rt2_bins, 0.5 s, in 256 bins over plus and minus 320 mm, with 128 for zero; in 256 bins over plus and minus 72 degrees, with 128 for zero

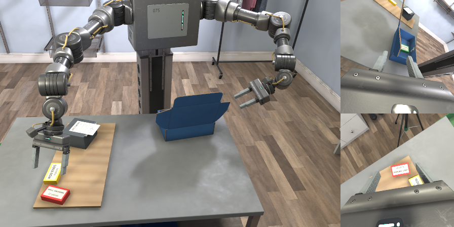R 716 -613 159, 42 -26 -87, -54 -84 0, 98. L 570 209 201, -18 -85 -49, -96 5 26, 52. Base. Camera 1484 -458 876, -77 28 -57, 32 95 4

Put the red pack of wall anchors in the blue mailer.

0 128 128 111 128 128 128 29 128 128 128 128 128 128 134 128 128 128
